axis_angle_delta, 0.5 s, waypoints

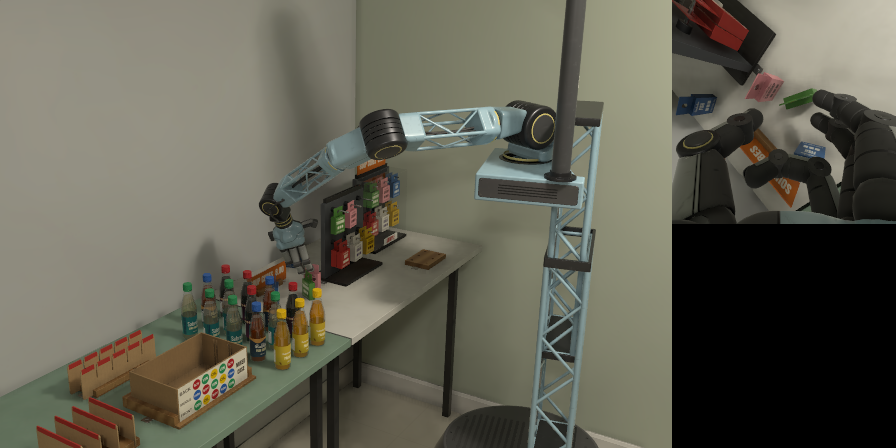R 760 134 939, -12 -46 -88, -40 84 -38, 60, tips 0 -39 176, 30 43 178, 0 45 178, -30 -26 119. Base. Camera -191 2467 1901, 32 -90 -31, -94 -33 0

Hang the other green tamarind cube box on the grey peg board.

position: -0.3 -0.7 -8.9; rotation: -0.14 -0.72 -0.68 0.2; gripper: 6.0; thumb: 0.0 0.0 0.0; index: 0.0 0.0 0.0; middle: 0.0 0.0 0.0; ring: 0.0 0.0 0.0
base: 0.0 0.0 0.0
